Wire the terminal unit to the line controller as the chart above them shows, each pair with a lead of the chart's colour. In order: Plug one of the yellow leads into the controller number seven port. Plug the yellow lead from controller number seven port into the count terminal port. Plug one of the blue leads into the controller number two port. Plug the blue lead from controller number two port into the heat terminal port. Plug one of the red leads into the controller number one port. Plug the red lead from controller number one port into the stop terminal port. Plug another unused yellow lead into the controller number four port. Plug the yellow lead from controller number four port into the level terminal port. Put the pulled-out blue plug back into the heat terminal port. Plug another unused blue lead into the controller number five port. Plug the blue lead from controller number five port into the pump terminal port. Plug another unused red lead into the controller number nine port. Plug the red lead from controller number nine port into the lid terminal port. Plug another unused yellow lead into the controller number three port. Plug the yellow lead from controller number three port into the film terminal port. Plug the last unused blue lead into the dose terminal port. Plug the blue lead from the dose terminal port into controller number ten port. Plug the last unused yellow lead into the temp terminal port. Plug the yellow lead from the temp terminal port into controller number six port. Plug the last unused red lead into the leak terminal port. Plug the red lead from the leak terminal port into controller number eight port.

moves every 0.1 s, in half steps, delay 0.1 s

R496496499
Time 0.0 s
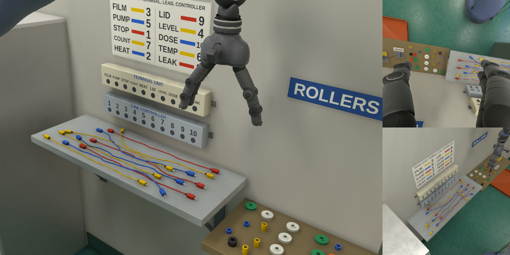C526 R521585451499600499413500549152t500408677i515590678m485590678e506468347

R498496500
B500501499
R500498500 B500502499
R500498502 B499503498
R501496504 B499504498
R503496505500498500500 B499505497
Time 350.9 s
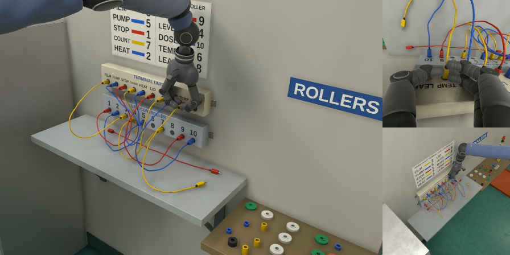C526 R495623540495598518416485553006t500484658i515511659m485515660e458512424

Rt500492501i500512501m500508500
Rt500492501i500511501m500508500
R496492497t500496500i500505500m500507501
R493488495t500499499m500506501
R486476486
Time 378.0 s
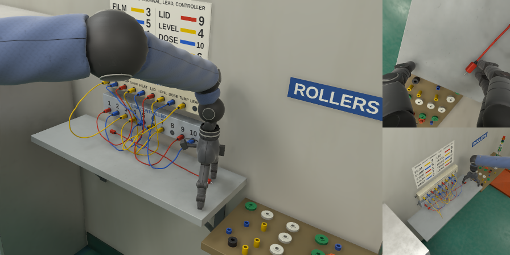C526 R518670494499600498519502598144t500416676i515583678m485583678e466539410

hold
R498496498
R498492500t500507500i500493500m500493500
R500486502t500512500i500488500m500487500
R501478506t500511500i500488500m500488500
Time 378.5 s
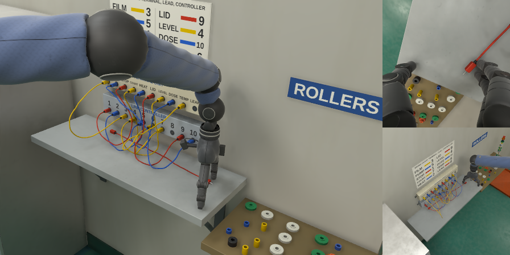C526 R519669494500600497519503598130t500423677i515576678m485576678e466538410

R501470506t500507500i500489500m500488500
R501470506t500504500i500488500m500488500
R499482506500506498500t500505500i500488500m500488500
R497492508500510498500t500506500i500488500m500488500
R496496510500510498500t500508500i500488500m500488500
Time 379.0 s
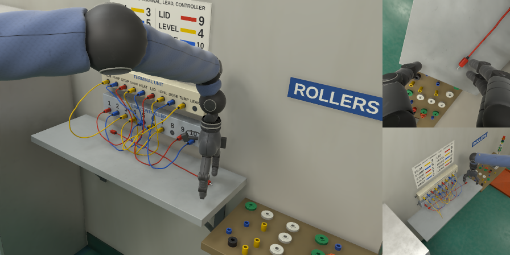C526 R519665496500600498522502597102t500433677i515558678m485557678e466537410

R496494512501510496500t500509500i500488499m500488498
R496494510501510496500t500509500i500488493m500488492
R496494510500510498500t500509500i500488488m500488487
R496496510500510498500t500509500i500488484m500488485
R494496511501510496500t500510498i500489489m500489490
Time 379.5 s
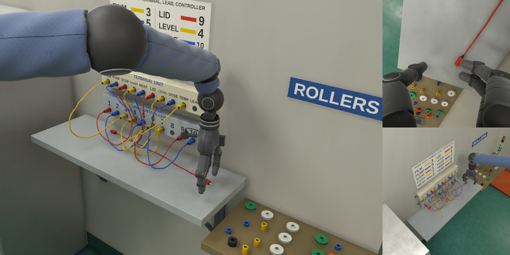C526 R519664499502600498532501595067t500447677i515537666m485536665e466537412

R495496509501510496500t500512490i500490494m500489495
R496496510501510496500t500512486i500491499m500491499
R496496510500510498500t500512485i500494499
R496494512500510498500t500510491i500495500m500495500
R496494512501510496500t500508496i500496500e495500519
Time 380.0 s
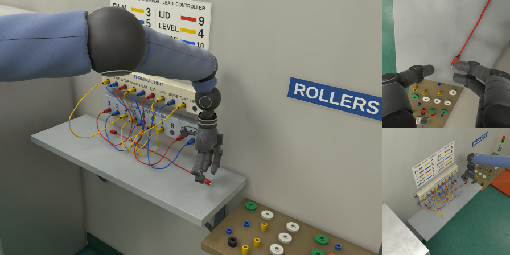C526 R519664502505600498541500591034t500468659i515524660m485523660e465538413

R496494510501510496500t500506499e495500519
R496494510500510498500t500505500e497512518
R496492510500510498500t500507500e497510518
R496496510501510496500t500504499i500498499m500498499e497512518
R496498510501510496500t500501500i500499500m500499500
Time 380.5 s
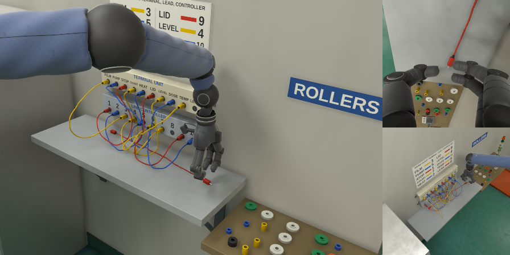C526 R519664504507600497549499587023t500476658i515522660m485522660e465538416

R496496510501510496500t500501499i500498499m500498499
R496496510500510498500t500501500i500501500m500501500
R496494510500510498500i500501500m500501500
R496494510501510496500
R494494511499510496500
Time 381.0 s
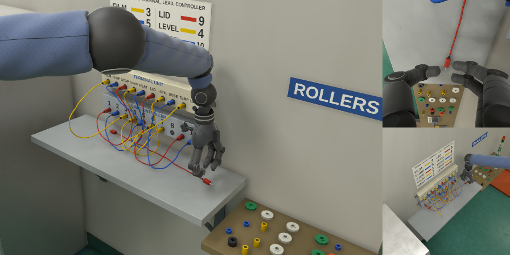C526 R519663507510599497557497582022t500477658i515521660m485522660e464539418

R494494511499510496500
R496494510500510498500
R497496508500510498500
R496496510501510496500
R496498510501508496500
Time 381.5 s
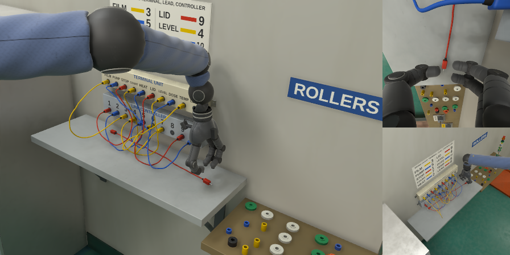C526 R519663510512599496565495576022t500477658i515522660m485522660e464539421

R497500506
R496504501
R496508499
R498512498
R498512500
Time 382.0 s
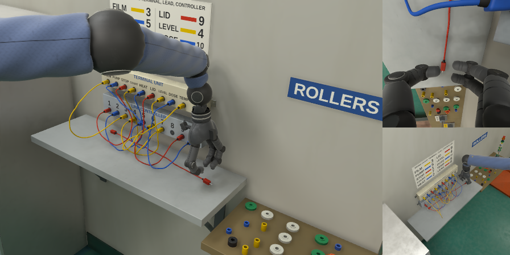C526 R519665511513599496566495575022t500477658i515522660m485522660e463541422

R496512499
R496512499
R498510500
hold
R496498499
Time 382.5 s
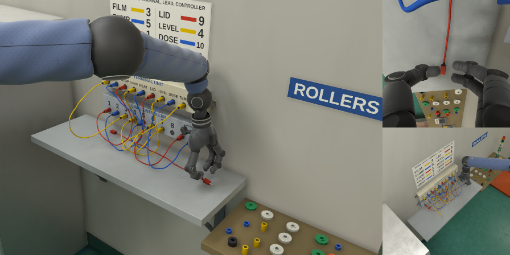C526 R519669511512599496566495575022t500477658i515522660m485522660e463543422

hold
hold
R497504493500508500500
R498512488500512500500t500504499i500497499m500498499e499514506
R500520488500510500500t500503500i500497500m500497500e498514510
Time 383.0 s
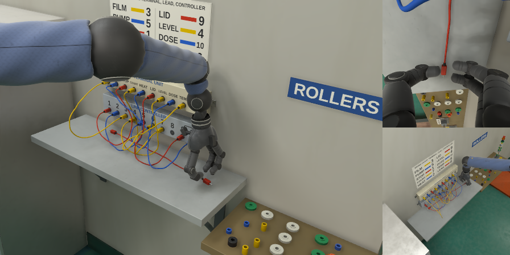C526 R519671509512599495569495572021t500477658i515521660m485521660e464544422

R499520496t500504499i500497499m500497499e498520514
R496518499t500500501i500499501m500499501
R496514499t500503499i500497499m500498499
R498504500t500498501i500501501m500501501
Rt500499501i500501501m500500501
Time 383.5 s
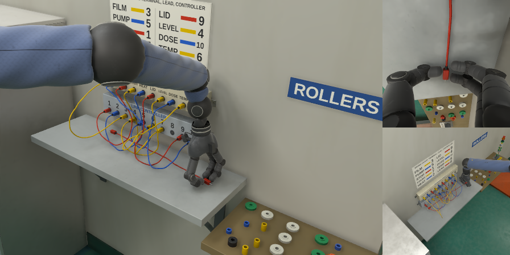C526 R519675509512599495571495571015t500481657i515517659m485519660e463547422

Ri500502502
Rt500498502
Rt500503502i500498502m500496500
Rt500504501i500497501m500495500
R498498498i500496501m500495500
R498496498t500501500i500496501m500498500
R498494498t500498500i500496500m500500499
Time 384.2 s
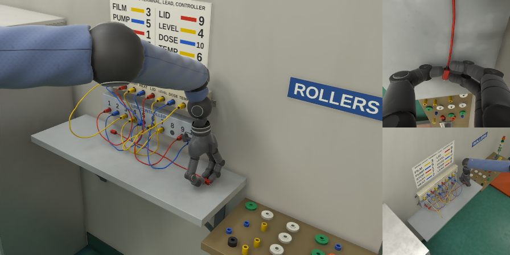C526 R519675509512599495571495571009t500483659i515514660m485515661e463546422

R496494497i500495500
R496492497i500495500
Ri500495500
Ri500495500
Ri500494500
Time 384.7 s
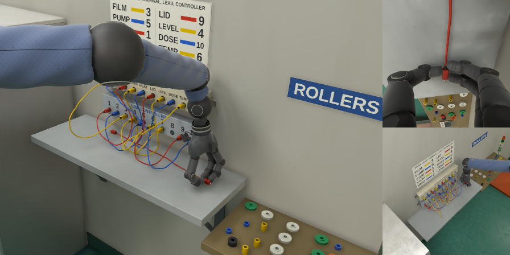C526 R519674508512599495571495571008t500481659i515508661m485516660e464546422

Rt500504498i500498498m500498499
Rt500510495i500495495m500493497
Rt500514493i500491493m500489495
Rt500514493i500489494m500489495
Ri500489494
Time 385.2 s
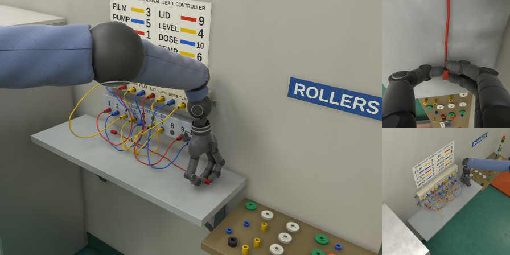C526 R519674508512599495571495571005t500483658i515508660m485514659e464546422

hold
Rt500514492m500490495
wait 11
R498494500
R496486499500496500500
R494474497500490500500
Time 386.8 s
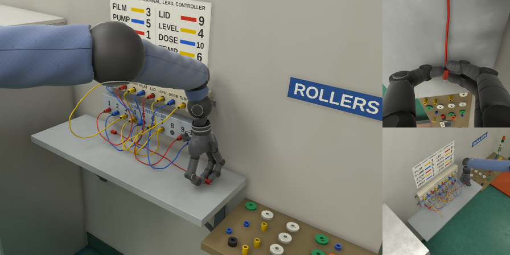C526 R519673508512599495570495572005t500484659i515508660m485514659e464545422

R497466491500486500500
R501464482500480500500
R507462467500472500500
R513460453500466500500
R517458442500464500500e509470443
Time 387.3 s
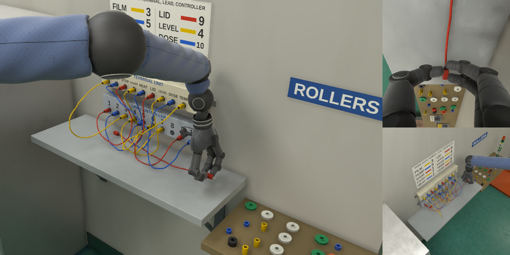C526 R521665502513599498552495585005t500484659i515508660m485514659e466538411

R522458437500464500500e507468440
R530454438500468500500e505472444
R538450437500474500500e503476452
R542446440500480500500
R545444442498484500500
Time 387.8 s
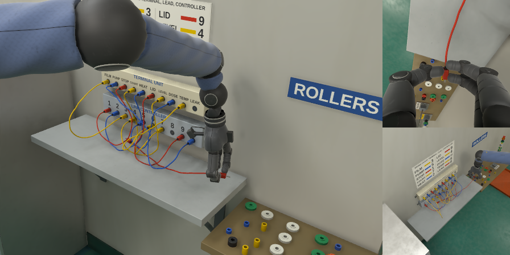C526 R531651484513599502526494596004t500484659i515508660m485514659e467529394

R547444443498484500500
R547444445500484500500
R547444445500486500500e497482477
R547442447500486500500e496476485
R548440451498486500500
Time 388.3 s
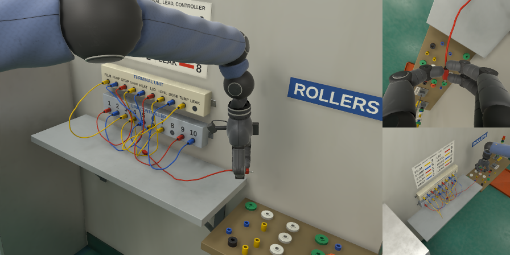C526 R544638470512599504513494599004t500484659i515508660m485514659e466522384

R548436453498488500500
R547436457498490500500
R549434457498490498500
R549434457498490498500
R547434459500490500500
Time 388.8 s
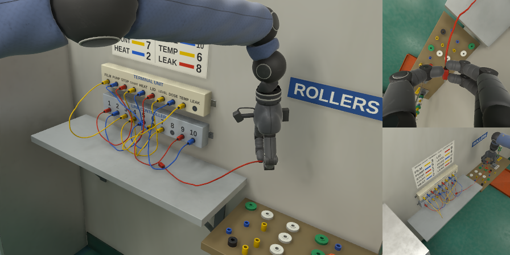C526 R558622458512599505502495600004t500484659i515508660m485514659e465516382

R545438460500490500500e495484530
R542440462498492498500
R535450469498494498500
R524464477498494500500
R510478487
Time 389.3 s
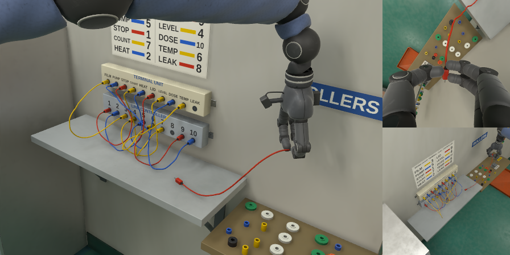C526 R569608449511599506494495600004t500484659i515508660m485514659e464511387

R501490494
hold
hold
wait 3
R494496501
hold
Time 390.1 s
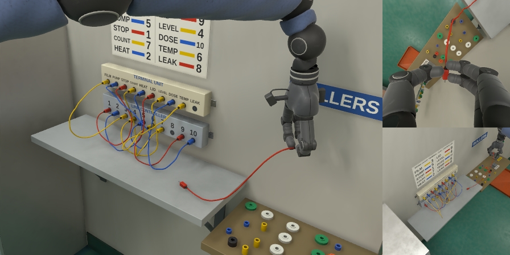C526 R570608449511599505494495600004t500484659i515508660m485514659e464511388

hold
hold
hold
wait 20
R491486503502498498500
R489474504502496498500
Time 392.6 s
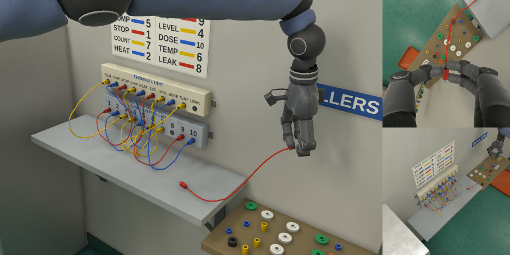C526 R569608449512599505494495600004t500484659i515508660m485514659e464510387

R487460506502492500500
R482450511500490500500
R477436519502486500500
R468424523502482500500
R455432531504474503500e487468508
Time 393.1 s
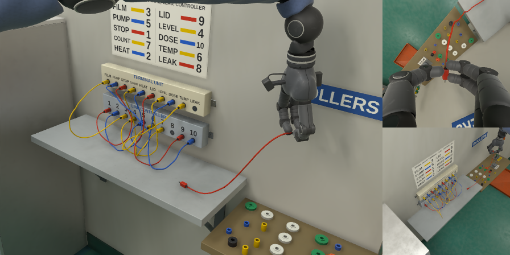C526 R566595452511599509484493599004t500484659i515508660m485514659e461503385

R441452541506466503500e490472498
R432484546506464503500
R428508548506464503500
R426522547506462503500
R425524551506462503500
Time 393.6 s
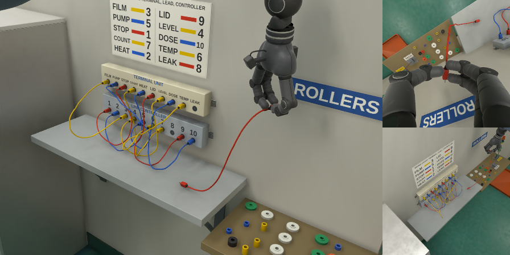C526 R549589464506599516455489588004t500484659i515508660m485514659e460499378

R423526555506464503500e504510501
R418530560503466505500e503510509
R417532564503470505500e504512515
R419534564504476503500
R421536565504478503500
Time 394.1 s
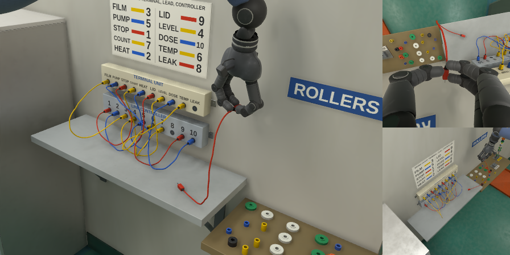C526 R529598480498598519430485570004t500484659i515508660m485514659e460500378

R421536565503480505500
R423536569503482505500e514540530
R426534572504484503500e515544535
R432534574e509530544
R433530579502496500500
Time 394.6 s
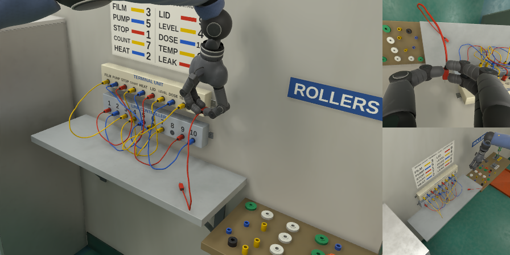C526 R509609499492598521420482557004t500484659i515508660m485514659e463507386

R439532584
R450534585502498500500
R471536581
R493536570e498526577
R508528554e496520568
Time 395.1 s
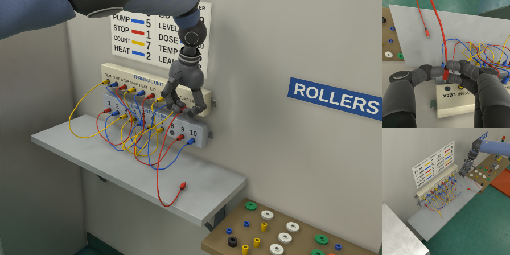C526 R497619521492597521419481556004t500484659i515508660m485514659e463512404

R510520538
R507508517502500500500
hold
hold
R496496499
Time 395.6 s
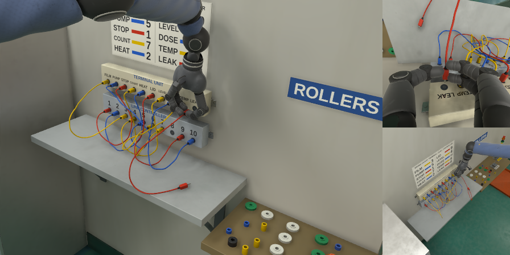C526 R500623527491597521419480555004t500484659i515508660m485514659e462514410

hold
hold
hold
R498496500
hold
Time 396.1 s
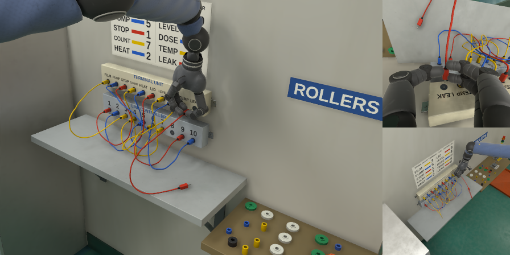C526 R500623528491597521419481555004t500484659i515508660m485514659e462514410

hold
hold
hold
hold
hold
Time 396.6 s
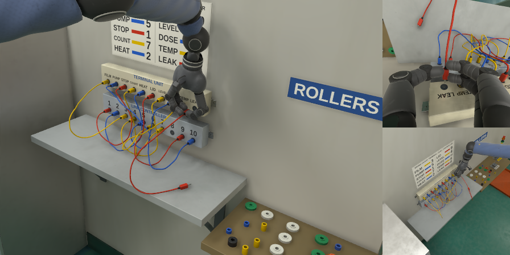C526 R500623528491597521419481555005t500484659i515508660m485514659e462514410

hold
R500496502498498500500
R503494507
R504494511
R505494509498498502500
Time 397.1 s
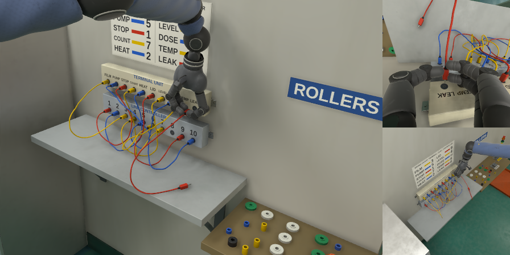C526 R501623529491597520419481555005t500484659i515508660m485514659e461513413

R503494509
R503496509
R501500506
R501500506
R503500507
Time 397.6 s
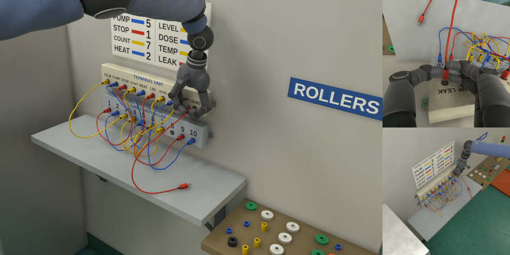C526 R503623531490598519418481554005t500484659i515508660m485514659e461514417

R503498509
R502496510
R504496511
R504496511
R504496511
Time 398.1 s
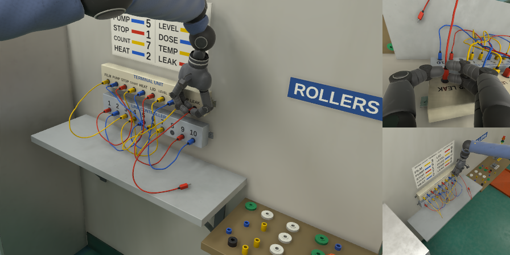C526 R504623533490598519418481554005t500484659i515508660m485514659e460515420

R506496513
R508496515
R508496515
R509496518
R498498500
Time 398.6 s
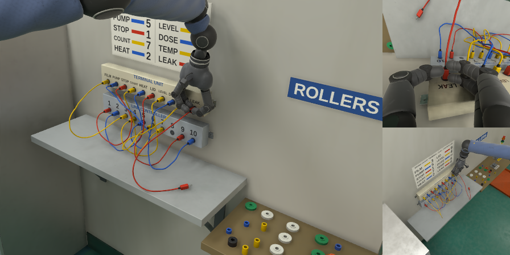C526 R505623534490598519418481554005t500484659i515508660m485514659e459515423

hold
hold
hold
hold
hold
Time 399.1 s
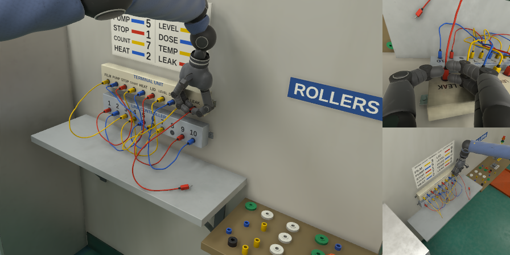C526 R504623534490598520418481554004t500484659i515508660m485514659e460515421

R498496502t500512493i500490495m500491496
R498498502500500500500t500505496i500499497m500498498
Rt500496500i500510500m500505500
Rt500493501i500512500m500508501
R496496501t500492501i500513501m500508501
Rt500495500i500507501m500508502
R494494499t500499500m500507502
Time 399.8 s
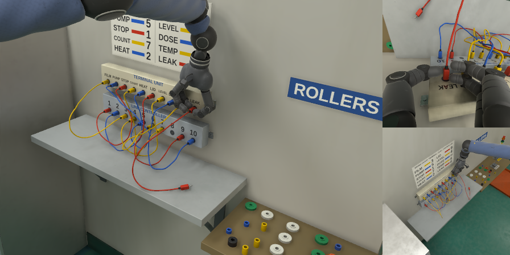C526 R504624534490597520418480554020t500477659i515521660m485519659e460515421

R492490497t500501499
R488476484m500504501
R487464468500504498500m500500501
R501466439503514494500m500498500
R519480416505524493500m500497499
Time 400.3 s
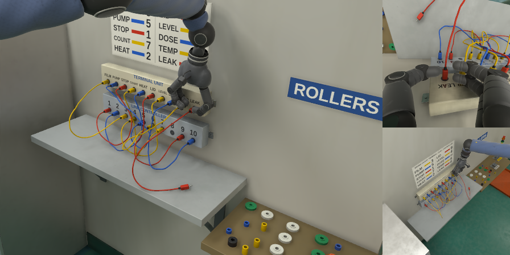C526 R504618527493598521420482558023t500477658i515522660m485524661e462512410

R533498404505530491500e518514394
R534514410505532491500e513518401
R522536424506532489500e512530411
R507558438504534488500e511542429
R496576449504534488500e509544443
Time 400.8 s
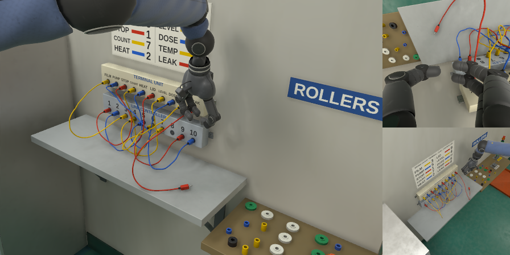C526 R511624506508596526437485576022t500477658i515522660m485522660e465517383

R491584456504534488500
R487590455504534488500
R484590459504534488500
R476592472502532488500e507548497
R468592487502530490500e507540523
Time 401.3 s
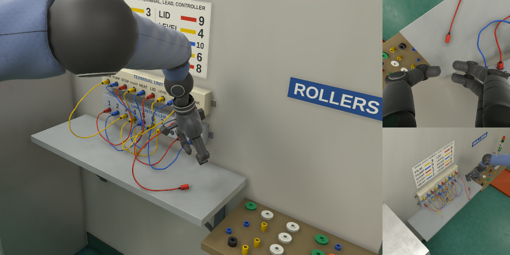C526 R508650494527594522465488593022t500477658i515522660m485522660e467530375

R463584502499526492500
R464570511499520494500
R467550517500514498500
R473532518
R484510512500502498500
